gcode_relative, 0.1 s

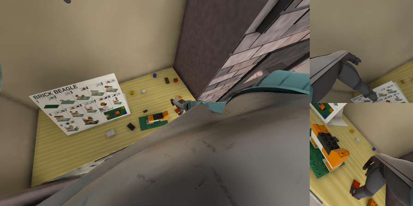R 271 -306 781, 0 0 -100, 100 -2 0, 39, tips 16 7 122, 16 78 108, 6 44 74. L 542 -31 1322, 0 0 -100, -100 0 0, 96, tips 15 12 123, 21 -106 124, 4 -106 125. Base. Camera 100 -34 1417, 40 -25 -88, -53 -85 0

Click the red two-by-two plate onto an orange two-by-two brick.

T1 G91 G1 X0.1 Y-7.9 Z-8.6 A-0.1 B0.1 C1.4 S27.8
T1 M100 (thumb) 0.7 3.5 3.1
T1 M100 (index) 0.7 -4.0 -0.5
T1 M100 (middle) -0.2 0.1 -1.8
